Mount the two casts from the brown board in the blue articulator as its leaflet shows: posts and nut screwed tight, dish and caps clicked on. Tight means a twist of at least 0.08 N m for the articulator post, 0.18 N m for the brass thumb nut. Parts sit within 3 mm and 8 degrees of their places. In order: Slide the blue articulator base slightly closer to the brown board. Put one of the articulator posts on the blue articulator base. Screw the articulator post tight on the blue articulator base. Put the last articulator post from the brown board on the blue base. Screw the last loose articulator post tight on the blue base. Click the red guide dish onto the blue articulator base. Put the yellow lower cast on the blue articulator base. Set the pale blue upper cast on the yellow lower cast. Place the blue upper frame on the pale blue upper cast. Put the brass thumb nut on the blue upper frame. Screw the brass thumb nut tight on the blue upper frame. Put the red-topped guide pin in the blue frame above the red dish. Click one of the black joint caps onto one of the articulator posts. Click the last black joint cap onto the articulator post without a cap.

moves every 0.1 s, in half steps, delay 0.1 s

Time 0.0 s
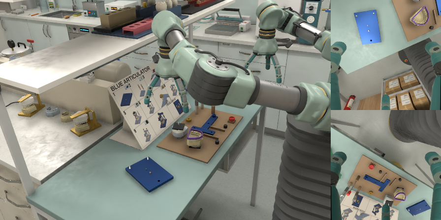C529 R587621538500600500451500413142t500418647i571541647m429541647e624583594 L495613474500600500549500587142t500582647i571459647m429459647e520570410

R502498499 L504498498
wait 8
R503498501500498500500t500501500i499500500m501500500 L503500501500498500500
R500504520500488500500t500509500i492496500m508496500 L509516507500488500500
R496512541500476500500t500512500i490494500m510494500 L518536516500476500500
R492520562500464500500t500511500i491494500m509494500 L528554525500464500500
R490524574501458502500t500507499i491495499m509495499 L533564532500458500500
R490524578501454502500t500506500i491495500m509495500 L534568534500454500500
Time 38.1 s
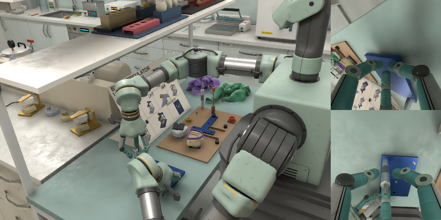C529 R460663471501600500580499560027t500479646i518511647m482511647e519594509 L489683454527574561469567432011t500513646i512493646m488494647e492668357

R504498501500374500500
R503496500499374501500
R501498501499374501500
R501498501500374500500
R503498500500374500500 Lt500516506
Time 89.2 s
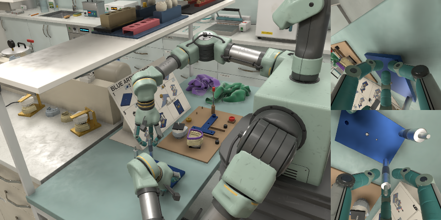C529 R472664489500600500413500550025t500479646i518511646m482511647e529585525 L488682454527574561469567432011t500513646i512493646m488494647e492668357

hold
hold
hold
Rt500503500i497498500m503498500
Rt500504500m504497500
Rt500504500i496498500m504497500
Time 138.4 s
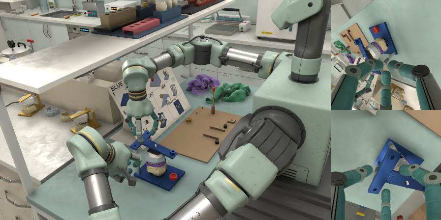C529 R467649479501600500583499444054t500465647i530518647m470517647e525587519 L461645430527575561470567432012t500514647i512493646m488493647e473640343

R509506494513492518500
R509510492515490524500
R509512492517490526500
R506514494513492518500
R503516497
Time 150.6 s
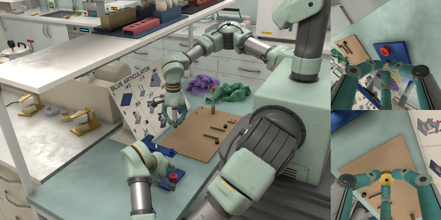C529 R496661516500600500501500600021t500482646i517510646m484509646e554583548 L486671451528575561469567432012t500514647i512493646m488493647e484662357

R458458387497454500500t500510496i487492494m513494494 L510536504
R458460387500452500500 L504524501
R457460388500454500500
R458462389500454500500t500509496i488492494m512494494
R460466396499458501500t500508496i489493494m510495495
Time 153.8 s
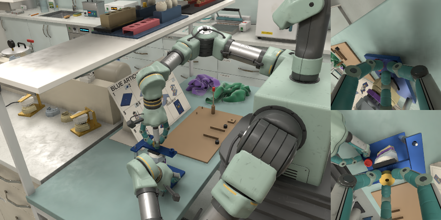C529 R479653471500600501487499599021t500483646i518509646m485510645e527579520 L489683453527575561469567432009t500511645i512493646m488493647e490667356

R504500501500628500500 Lt500514505
R504500501499628501500t500510495i485492492m513493493
R504500501499628501500 Lt500515505
R504500501501630501500 Lt500516505
R504500501500630500500
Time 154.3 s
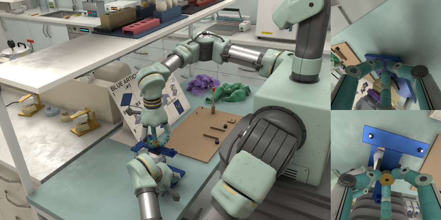C529 R479653471500600500581500559021t500482646i518509646m485509645e527584522 L489683454528574561469567432010t500511646i512493646m488493647e490667356

R504500501500628500500t501512494i483492491m514492492 Lt500516506
R504500501500628500500t501513494i482492491 Lt500516506
R504500501500628500500i481492491m515492492 Lt500517506
R503500500500628500500t501514493i481491490
R503500500500628500500 Lt500517506
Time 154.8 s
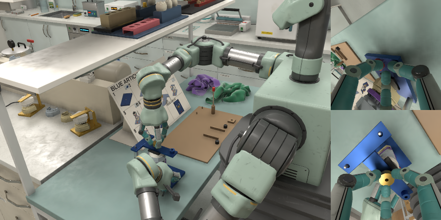C529 R479653471500600501594500466021t500482645i517509645m485509645e527589522 L489683454528574561469567433011t500512646i512493646m488493647e490667356

R504500499500628500500e497538500
R504500499500628500500 Lt500518506
R504500499500628500500
R503500500500628500500
R503500500500628500500 Lt500518506
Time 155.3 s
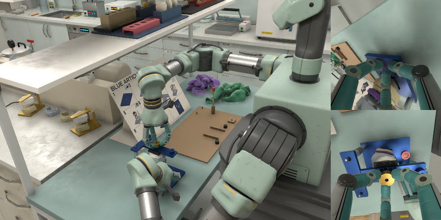C529 R479653471500600500524500403021t500482645i517509645m485509645e527596523 L489683454527574561469567433011t500513646i512493646m488493647e490667356

R503500500500628500500
R501500499500628500500
R503500497500620500500
R503500497500584500500
R503500500500542500500
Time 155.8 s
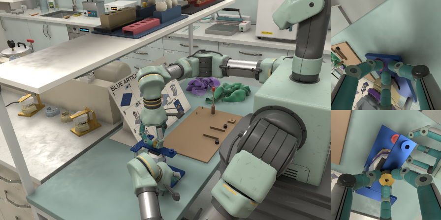C529 R479654471500600500440500420021t500482645i517509645m484509645e526603522 L489682454527574561469567433011t500513646i512493646m488493647e490667356

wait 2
Lt500518505
Rt501510496i486493493m513494494
Rt500503499i495497498m505498498
Rt500499500i501500500m499500500
Rt500498500i502501500m498501500 Lt500517506
R501500499t500497500i503502500m498502500
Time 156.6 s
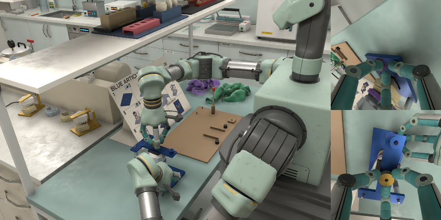C529 R479654472500600500421500439024t500481646i518510646m483509646e526604522 L489683454527574561469567433011t500513646i512493646m488493647e490667356

Rt500496500i503502500m497502500
Rt500494500i503502500m495503500
Ri503502501 Lt500517506
Rm497502501
Rt500499501
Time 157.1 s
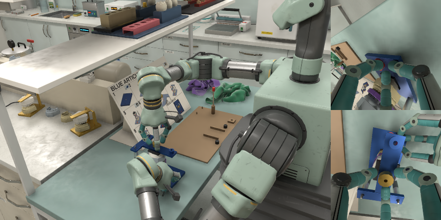C529 R479654471500600500421500439035t500474646i522512646m478512646e526604522 L489683454527574561469567433011t500513646i512493646m488493647e490667356

R503496500500494500500
R503496500500458500500
R503498500500416500500
R501498501499384501500e501478504 Lt500516506
R501498501499376501500
R501496501500374500500
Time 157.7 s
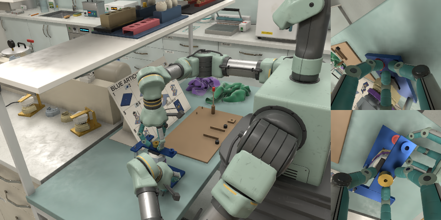C529 R479654471500600500451500413037t500473647i523513647m476513647e526601522 L489682454527574561469567433011t500513646i512493646m488493647e490667356

R503496500500374500500
R503498500500374500500
R503498500500374500500
R501498501500374500500
R503496500500374500500
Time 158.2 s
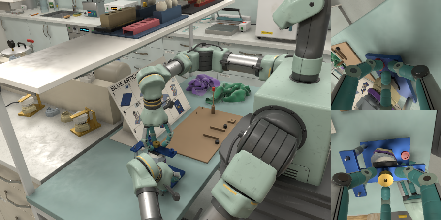C529 R479654471500600500544500410037t500473647i523513647m476513647e527594523 L489683454527574561469567433011t500513646i512493646m488493647e490667356

R503496500500374500500
R503496500500374500500
R501496501500374500500
R501498501500374500500e500486497
R501498501500374500500
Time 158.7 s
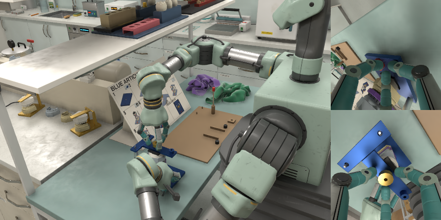C529 R479653471500600501599500485037t500473647i523513647m476513647e527587522 L489683454527574561469567433011t500513646i512493646m488493647e490667356

R503498500499374499500
R503496500499374499500 Lt500517505
R501496501499374501500
R501498501499374501500
R503498500500374500500
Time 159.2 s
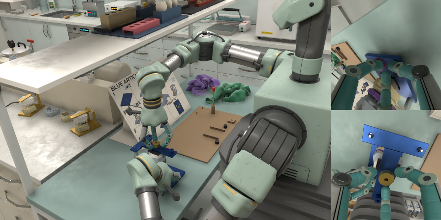C529 R479653471500600500568500573037t500473647i523513647m476513647e527583521 L489683454527574561469567433011t500513646i512493646m488493647e490667356

R503498500500374500500
R503498500500374500500
R501496501500374500500
R501496501500372500500
R503496500500372500500 Lt500516506
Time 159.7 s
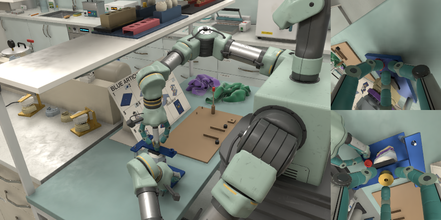C529 R479653471500600500479500598037t500473647i523513647m476513647e527579520 L489683454527574561469567433011t500513646i512493646m488493647e490667356

R503498500500374500500
R503498500500374500500
R501498501500382500500
R501498501500416500500
hold
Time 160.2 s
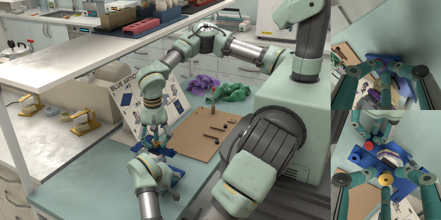C529 R479653471500600500408500539037t500473647i523513647m476513647e527576519 L489683454527574561469567433011t500513646i512493646m488493647e490667356

R503498500500488500500
hold
hold
Rt500505500i497498500m504498500
Rt500506500i496498500m505498500
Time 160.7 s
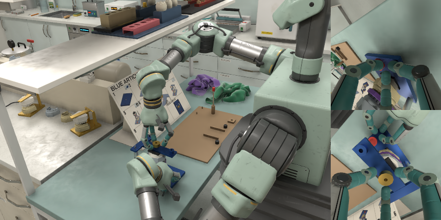C529 R479653471500600500402500521037t500474647i523513647m477513647e527575519 L489683454527574561469567433011t500513646i512493646m488493647e490667356

Rt500506500i496498500m505498500
Rt500504500i496498500m504497500
Rt500506498i493496497m508495497
Rt500512494i486492492m515491492
R501498501500508500500t500510495i489493494m512493493
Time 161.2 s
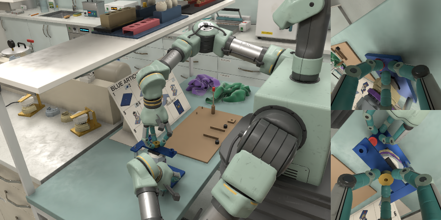C529 R479653471500600500402500521023t500481647i517510646m483510647e527575519 L489683454527574561469567433011t500513646i512493646m488493647e490667356

R501498501500544500500t500507497i494496497m508495496
R501498501500588500500t500507497i492496497m509495496e500520508
R503498500500620500500t500508496i491496496m509493495
R503500500499630501500i490496496
R503500500500630500500t500509496i488496495m510491494
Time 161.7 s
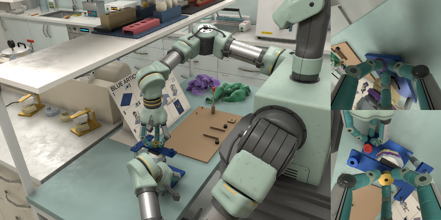C529 R479653471500600500426500567022t500481646i517508645m484511646e527577520 L489683454527574561469567433011t500513646i512493646m488493647e490667356

R503500500500630500500t500511495i485494493m513490492
R503498500500632500500t500514494i483493491m516488491
R503498500500632500500m516488490
R504498501500632500500
R504498501500632500500t500512494m515488491
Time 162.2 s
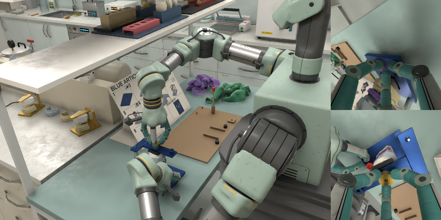C529 R479653471500600500516500599021t500482646i516508645m484510646e527581521 L489683454528574561469567433011t500513646i512493646m488493647e490667356

R504498501500632500500i484494492m514489491
R503500500500632500500i485495493m513489492
R503500500500632500500t500511495
R503498500500632500500
R503498500500632500500e499530504
